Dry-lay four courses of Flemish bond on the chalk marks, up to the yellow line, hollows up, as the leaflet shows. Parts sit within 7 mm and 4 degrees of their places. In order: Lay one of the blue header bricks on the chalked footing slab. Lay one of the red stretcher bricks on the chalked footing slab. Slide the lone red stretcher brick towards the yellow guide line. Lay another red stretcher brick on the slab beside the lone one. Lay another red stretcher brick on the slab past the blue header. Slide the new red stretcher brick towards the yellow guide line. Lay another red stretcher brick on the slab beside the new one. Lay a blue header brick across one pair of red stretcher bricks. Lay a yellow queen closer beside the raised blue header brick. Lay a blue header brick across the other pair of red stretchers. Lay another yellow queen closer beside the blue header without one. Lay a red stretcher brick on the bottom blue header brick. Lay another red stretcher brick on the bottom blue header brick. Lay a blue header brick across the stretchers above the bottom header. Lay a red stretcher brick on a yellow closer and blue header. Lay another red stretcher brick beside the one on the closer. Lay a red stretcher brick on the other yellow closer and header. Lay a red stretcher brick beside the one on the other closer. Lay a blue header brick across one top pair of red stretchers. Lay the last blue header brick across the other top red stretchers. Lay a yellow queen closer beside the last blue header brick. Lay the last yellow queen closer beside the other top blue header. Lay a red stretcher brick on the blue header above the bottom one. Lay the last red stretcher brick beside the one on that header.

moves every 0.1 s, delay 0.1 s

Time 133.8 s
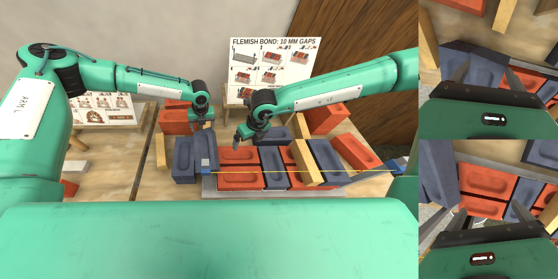C556 R540623327500600500591500541106e620528309 L487633356501600501600498509073e406545331 E499556

R516487526500486499500 L462507494e473501489
L485504497
hold
hold
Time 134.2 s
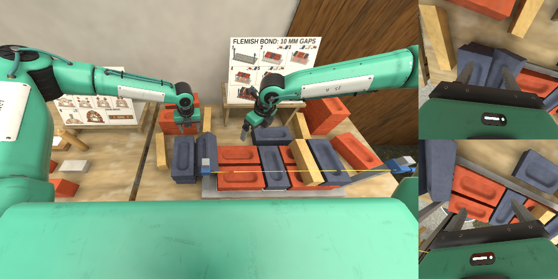C556 R546619336500600499584500554106e625527305 L475635355500600500599500512066e394544326 E499556

R504496505500497500505 L495503503496502500484
R508492513500493500500 L490508508491504499500
R515488524500488500500 L485512512487505499500
R520484532500484500500 L484514513486506499500
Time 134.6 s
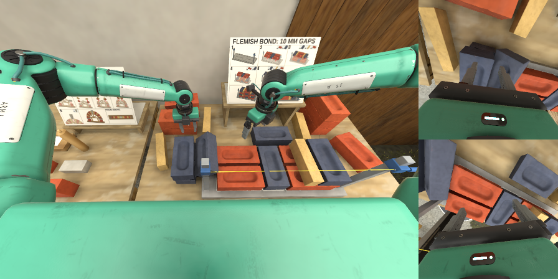C556 R549616342500600499578501562110e627527303 L471638358500599489600500507050e394548327 E499556

R524481538500482500500 L486515511487506499500
R525480539500481500500 L490517508490505500500
R526481539501481500500e500498499 L494525504
R525481539501481500500 L498533501499501500500e510520503
